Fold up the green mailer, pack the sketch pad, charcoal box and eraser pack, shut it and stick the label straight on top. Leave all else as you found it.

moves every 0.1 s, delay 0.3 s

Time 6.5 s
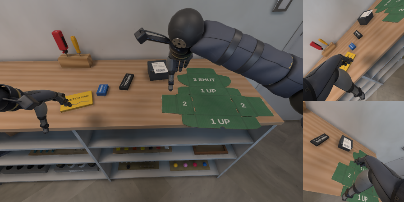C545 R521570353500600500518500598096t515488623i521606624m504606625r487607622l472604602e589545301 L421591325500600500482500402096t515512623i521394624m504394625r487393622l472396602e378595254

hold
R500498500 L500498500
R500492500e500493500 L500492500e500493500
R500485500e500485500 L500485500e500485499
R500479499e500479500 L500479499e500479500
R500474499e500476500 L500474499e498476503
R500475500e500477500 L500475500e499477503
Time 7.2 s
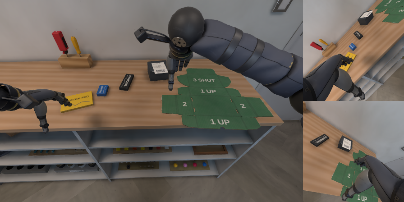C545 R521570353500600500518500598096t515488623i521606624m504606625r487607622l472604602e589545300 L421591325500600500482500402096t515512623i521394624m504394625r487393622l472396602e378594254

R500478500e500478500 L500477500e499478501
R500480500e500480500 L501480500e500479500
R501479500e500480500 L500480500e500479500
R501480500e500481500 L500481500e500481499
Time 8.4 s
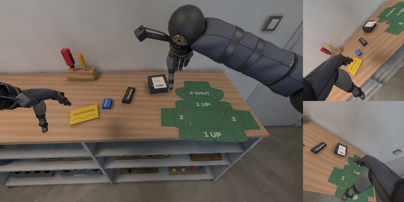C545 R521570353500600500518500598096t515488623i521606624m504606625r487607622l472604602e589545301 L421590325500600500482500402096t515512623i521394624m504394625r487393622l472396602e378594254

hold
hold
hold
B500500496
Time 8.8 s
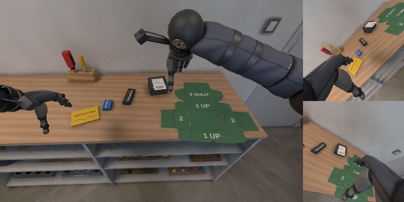C545 R521570353500600500518500598096t515488623i521606624m504606625r487607622l472604602e590545300 L421591325500600500482500402096t515512623i521394624m504394625r487393622l472396602e379595253

B499500487
B497500475
R502500500 L502499501 B495500464
R503499499 B494500454
B494500445
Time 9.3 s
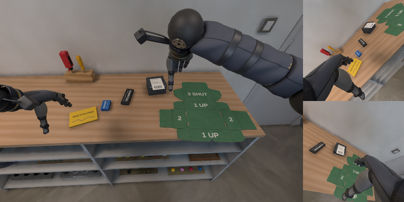C545 R521570353500600500518500598096t515488623i521606624m504606625r487607622l472604602e590545300 L421591325500600500482500402096t515512623i521394624m504394625r487393622l472396602e379595253

B493500437
R501500500 L501500500 B492501430
L501500500 B492501425
B491501422
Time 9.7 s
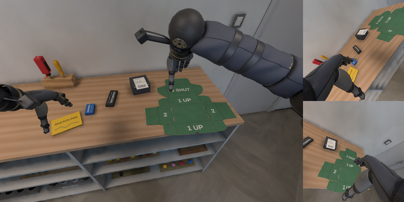C545 R522570353500600500518500598096t515488623i521606624m504606625r487607622l472604602e590545300 L421591325500600500482500402096t515512623i521394624m504394625r487393622l472396602e378595254

B491501421
B491501420
B491501421
R500500500 B491501423
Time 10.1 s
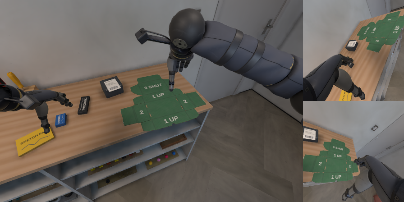C545 R522570353500600500518500598096t515488623i521606624m504606625r487607622l472604602e590545300 L421591325500600500482500402096t515512623i521394624m504394625r487393622l472396602e378594254

B492501427
B492501433
B493501441
B494500450
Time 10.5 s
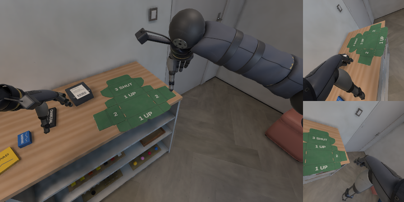C545 R522570353500600500518500598096t515488623i521606624m504606625r487607622l472604602e590545300 L421591325500600500482500402096t515512623i521394624m504394625r487393622l472396602e378594254

B496500459
L499500500 B497500468
R498500501 L499500500 B498500479
B499500490
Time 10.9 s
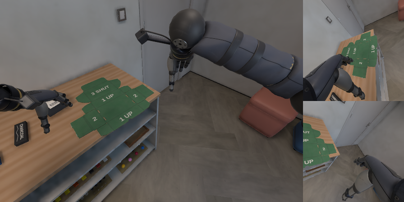C545 R522570353500600500518500598096t515488623i521606624m504606625r487607622l472604602e590545301 L421591325500600500482500402096t515512623i521394624m504394625r487393622l472396602e378594254

L498500499 B503500498
L498500499 B510500501
R499500501 B520500501
B529500500
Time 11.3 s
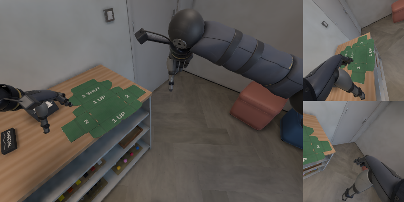C545 R521570353500600500518500598096t515488623i521606624m504606625r487607622l472604602e589545301 L421591325500600500482500402096t515512623i521394624m504394625r487393622l472396602e378595254

B538500499
B546500499
B552500500
B558500500
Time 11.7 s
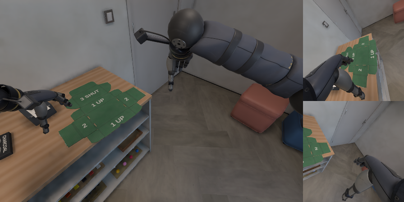C545 R521570353500600500518500598096t515488623i521606624m504606625r487607622l472604602e589545301 L421591325500600500482500402096t515512623i521394624m504394625r487393622l472396602e379595254

B563500500
B567500500
B569500501
B571500501
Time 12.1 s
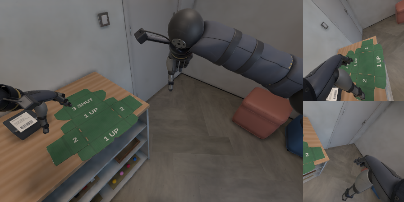C545 R521570353500600500518500598096t515488623i521606624m504606625r487607622l472604602e590545301 L421591325500600500482500402096t515512623i521394624m504394625r487393622l472396602e379595254

B571500501
B570500501
B567500500
B564500500
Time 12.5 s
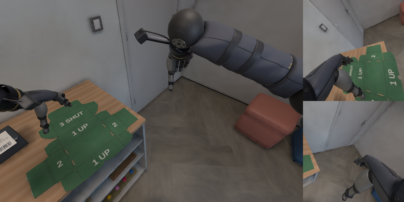C545 R521570353500600500518500598096t515488623i521606624m504606625r487607622l472604602e589545301 L421591325500600500482500402096t515512623i521394624m504394625r487393622l472396602e378595254

B560500500
B554500501
B547500501
B540500501
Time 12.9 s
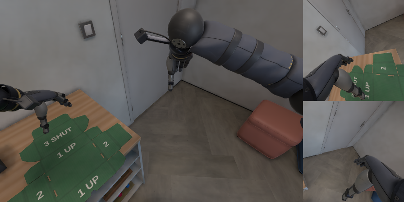C545 R521570353500600500518500598096t515488623i521606624m504606625r487607622l472604602e589545300 L421591325500600500482500402096t515512623i521394624m504394625r487393622l472396602e378595253

B532500500
B523500500
B514500500
B506500501
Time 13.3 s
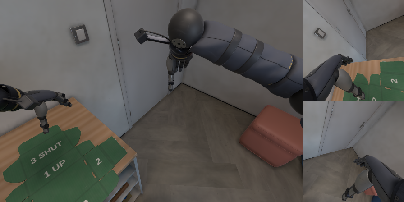C545 R521570353500600500518500598096t515488623i521606624m504606625r487607622l472604602e589545300 L421591325500600500482500402096t515512623i521394624m504394625r487393622l472396602e378595253

B500500506
B496500515
B494500526
L499500499 B492500536
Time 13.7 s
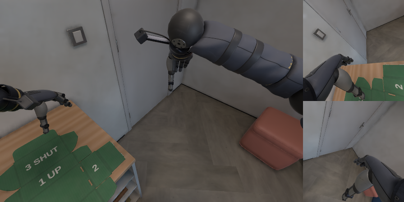C545 R521570353500600500518500598096t515488623i521606624m504606625r487607622l472604602e589545300 L421591325500600500482500402096t515512623i521394624m504394625r487393622l472396602e378595253

R498500500 B490500545
L499500499 B488500553
L499500498 B487499560
B485499567
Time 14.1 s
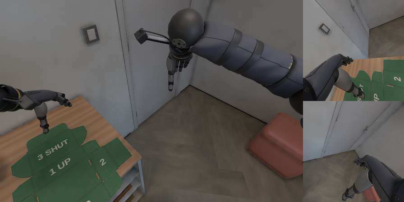C545 R521570353500600500518500598096t515488623i521606624m504606625r487607622l472604602e589545300 L421591325500600500482500402096t515512623i521394624m504394625r487393622l472396602e378595253

R499499499 B484499572
L499499499 B483499576
B483499580
B482499582
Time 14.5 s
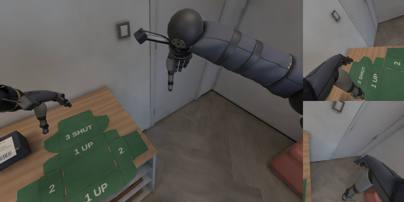C545 R521570353500600500518500598096t515488623i521606624m504606625r487607622l472604602e589545300 L421591325500600500482500402096t515512623i521394624m504394625r487393622l472396602e379595253

B481499583
B481499583
B482499582
B483499579
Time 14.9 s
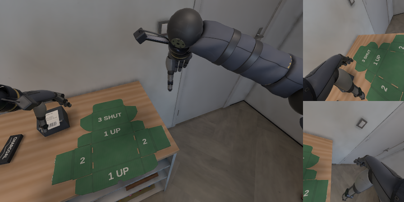C545 R521570353500600500518500598096t515488623i521606624m504606625r487607622l472604602e589545300 L420591324500600500482500402096t515512623i521394624m504394625r487393622l472396602e379595253

B484499574
B485499568
B486499562
L501500500 B488499554
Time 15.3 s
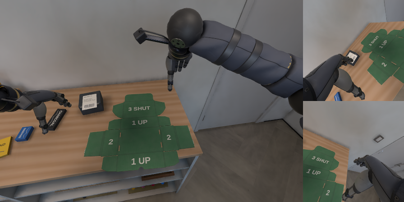C545 R521570353500600500518500598096t515488623i521606624m504606625r487607622l472604602e589545301 L420591325500600500482500402096t515512623i521394624m504394625r487393622l472396602e379595253

R501500500 B490499546
L502500501 B492499536
R502501501 B493499527
B496500517
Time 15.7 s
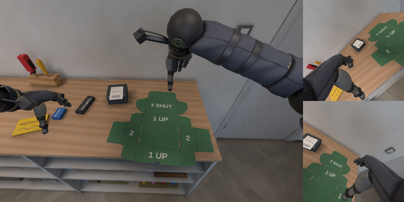C545 R521570353500600500518500598096t515488623i521606624m504606625r487607622l472604602e589545301 L420591325500600500482500402096t515512623i521394624m504394625r487393622l472396602e379595254

R503500500 L502500501
hold
hold
hold
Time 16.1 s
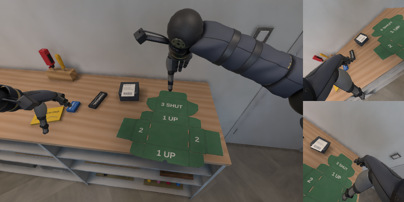C545 R521570353500600500518500598096t515488623i521606624m504606625r487607622l472604602e590545301 L421591325500600500482500402096t515512623i521394624m504394625r487393622l472396602e379595254

hold
hold
hold
Li498500500m500512501r500507501l500501500
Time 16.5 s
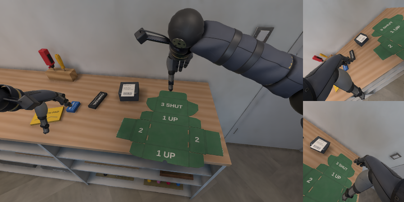C545 R521570353500600500518500598096t515488623i521606624m504606625r487607622l472604602e589545300 L421591325500600500482500402096t515512623i521394624m504394625r487393622l472396602e378595254

Li496500500m500543488r500533498l502518507
Li495500500m501558464r502561474l505549500
Lm502543455r502554453l507562474
Li498500500m502519466r504530452l505543455
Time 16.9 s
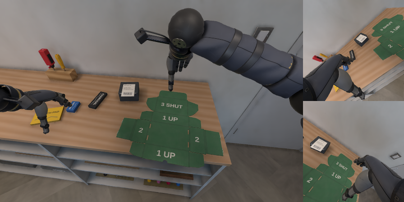C545 R521570353500600500518500598096t515488623i521606624m504606625r487607622l472604602e589545300 L421591325500600500482500402094t515512623i519394624m504412625r487405623l472400604e378595254

Lr502507473l503515462
Lm500502493r500501492l501500480
Lm500501495r500500495
Rm500499500 Ll501500496
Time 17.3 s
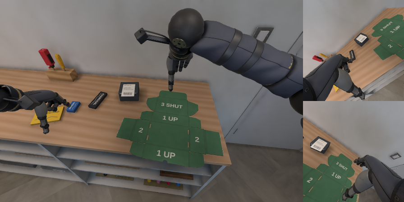C545 R521570353500600500518500598096t515488623i521606624m504606625r487607622l472604602e590545301 L421591325500600500482500402072t515512623i516395624m506456579r490460572l478462567e378595254

Ri498500500m500488501r500494501l500499500 Lr500499497
Ri496500500m500457488r500467498l502482507 Lr500500498l500500499
Ri495500500m502442464r502438474l505451500 Lr500500499
Rm502457455r502445453l507438474
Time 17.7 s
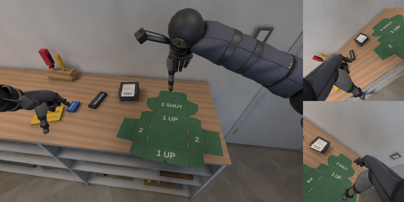C545 R521570353500600500518500598096t515488623i521606624m504603626r487605622l472604602e590545301 L421591325500600500482500402072t515512623i515394624m506457574r490460567l479461560e378595254

Ri498500500m502481466r503470452l505457455
Rl503485459
Rm500498493l500499480
Rm500499495l500500494
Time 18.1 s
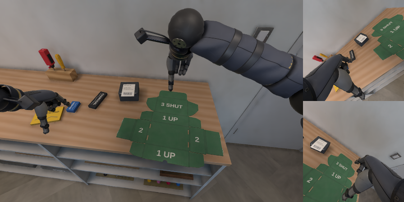C545 R521570353500600500518500598072t515488623i516604624m506545582r490540579l478539581e589545301 L421591325500600500482500402072t515512623i515394624m506457574r490460566l479461559e378595254

Rr501500498
R499501499499500501500l501501499
R496504498498499503500r500500498
R492507496496499506500r500501498e503504499
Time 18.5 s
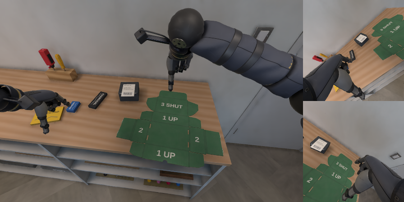C545 R521570353500600500518500598072t515488623i515605624m506543575r490539569l478538561e589545301 L421591325500600500482500402072t515512623i515394624m506457574r490460566l479461559e378595254

R489509494494499509500e503504499
R486511493492498512500e503508499
R482512491491498515500e504512499
R479512488489499517500e504513499
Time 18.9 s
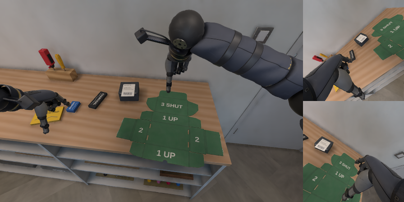C545 R518573351492600494517507598072t515488623i515606624m506543574r490540567l479539560e590546300 L421591325500600500482500402072t515512623i515394624m506457574r490460566l479461559e378595254

R476510485486499520500e505513498
R474509483484500523500e504516498
R472504482482502526500e506516497
R470499481480503528500e507516496
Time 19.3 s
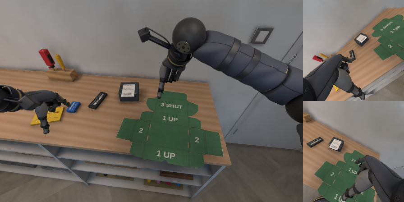C545 R508578345468592478510527596072t515488623i515606624m506543574r490540567l479539560e591552300 L421592325500600500482500402072t515512623i515394624m506457574r490460566l479461559e379595253

R471493482478504530500e505520496
R473485484475506532500e505523495
R476479487472508534500e506522494
R481472494470510535500e508522492
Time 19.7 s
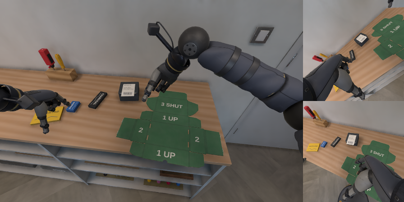C545 R494576337435563457497555584072t515488623i515606624m506543574r490540567l479539560e593559299 L421591325500600500482500402072t515512623i515394624m506457574r490460566l479461559e378595254

R488467502467513536500e507525491
R496464511464514536500e507526490
R505464521461515536500e506526489
R515467532459517536500e507524488
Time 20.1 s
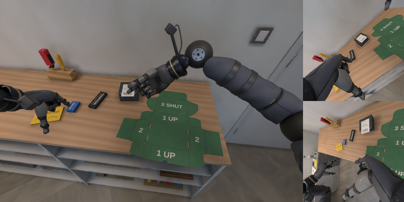C545 R485563334411502455473579556072t515488623i515606624m506543574r490540567l479539560e596569296 L421591325500600500482500402072t515512623i515394624m506457574r490460566l479461559e378595254

R526474542457518536500e507525486
R537485550455518536500e506526485
R546499556453519535500e506526484
R553515559451519534500e506526483
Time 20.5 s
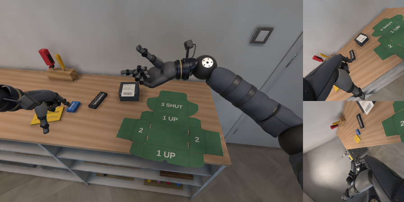C545 R491546348421439495439577518072t515488623i515606624m506543574r490540567l479539560e599579291 L421591325500600500482500402072t515512623i515394624m506457574r490460566l479461559e379595254

R557532557450519534500e505525482
R560549552449518533500e505523481
R559564544449518532500e505522481
R557577533450517531500
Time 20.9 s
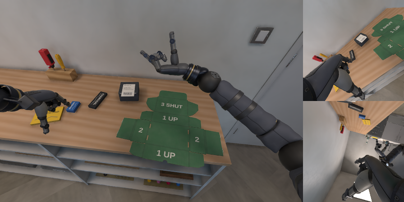C545 R514551375465430563409541495072t515488623i515606624m506543574r490540567l479539560e601589284 L421591325500600500482500402072t515512623i515394624m506457574r490460566l479461559e378595254

R552586520450516529500
R548588508451516528500
R544585497454516526500e504514482
R541575489457516522500e503512484
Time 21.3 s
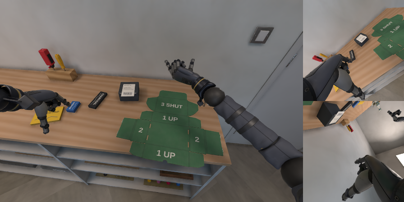C545 R540585391506488599400495506072t515488623i515606624m506543574r490540567l479539560e604597276 L421591325500600500482500402072t515512623i515394624m506457574r490460566l479461559e378595254

R539561485460515519500e506505488
R538546483464513516500e509499493
R536532481468511514500e510495495
R532519480472509513500e510492497
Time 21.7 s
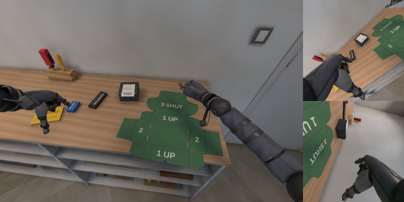C545 R558620387521554581411476539072t515488623i515606624m506543574r490540567l479539560e606601269 L421591325500600500482500402072t515512623i515394624m506457574r490460566l479461559e378595254

R528510480475506512500e510490498
R523503479477504511500e510490499
R518499479480502510500e509491499
R513496480482501510500e508492499
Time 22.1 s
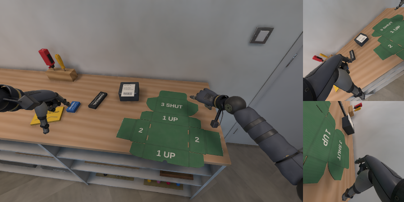C545 R572631378515586548422481559072t515488623i515606624m506543574r490540567l479539560e611599267 L421591325500600500482500402072t515512623i515394624m506457574r490460566l479461559e378595254

R510493481485500509500e507493499
R508492482487499508500
R507492485489499507500
R505492488491499506500
